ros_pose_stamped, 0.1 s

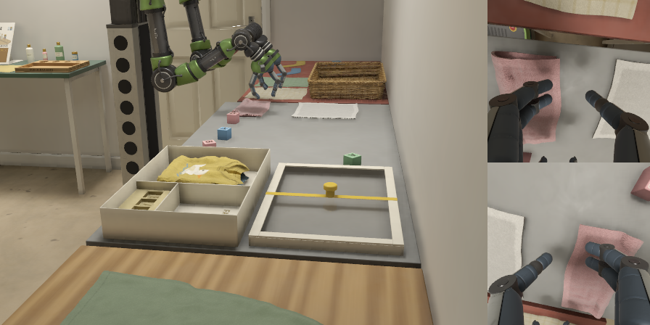R 502 -172 90, 9 0 -100, -95 -29 -8, 46, tips 0 -32 146, 12 31 147, -12 31 147. L 504 3 92, 8 -1 -100, 100 2 8, 46, tips 0 32 146, 12 -30 147, -12 -31 147. Base. Camera 901 -2370 560, -21 92 -32, 98 21 -3
right_pose: {position: {x: 0.5024, y: -0.1716, z: 0.0899}, orientation: {x: -0.803, y: 0.594, z: -0.036, w: 0.025}}
right_gripper: {position: 0.0456}
right_thumb: {thumb_x: 0.0000, thumb_y: -0.0319, thumb_z: 0.1457}
right_index: {index_x: 0.0115, index_y: 0.0310, index_z: 0.1468}
right_middle: {middle_x: -0.0115, middle_y: 0.0306, middle_z: 0.1470}
left_pose: {position: {x: 0.5043, y: 0.0028, z: 0.0915}, orientation: {x: 0.699, y: 0.714, z: 0.026, w: 0.031}}
left_gripper: {position: 0.0457}
left_thumb: {thumb_x: 0.0000, thumb_y: 0.0323, thumb_z: 0.1458}
left_index: {index_x: 0.0115, index_y: -0.0305, index_z: 0.1467}
left_middle: {middle_x: -0.0115, middle_y: -0.0305, middle_z: 0.1471}
base: {forward: 0.0000, left: 0.0000, turn_left: 0.000}

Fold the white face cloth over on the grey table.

right_pose: {position: {x: 0.5538, y: -0.1702, z: 0.0889}, orientation: {x: -0.798, y: 0.602, z: -0.024, w: 0.019}}
right_gripper: {position: 0.0462}
right_thumb: {thumb_x: 0.0000, thumb_y: -0.0323, thumb_z: 0.1457}
right_index: {index_x: 0.0115, index_y: 0.0306, index_z: 0.1468}
right_middle: {middle_x: -0.0115, middle_y: 0.0301, middle_z: 0.1470}
left_pose: {position: {x: 0.5556, y: 0.0042, z: 0.0907}, orientation: {x: 0.700, y: 0.714, z: 0.019, w: 0.019}}
left_gripper: {position: 0.0460}
left_thumb: {thumb_x: 0.0000, thumb_y: 0.0325, thumb_z: 0.1458}
left_index: {index_x: 0.0115, index_y: -0.0300, index_z: 0.1467}
left_middle: {middle_x: -0.0115, middle_y: -0.0301, middle_z: 0.1471}
base: {forward: 0.0000, left: -0.0001, turn_left: 0.000}
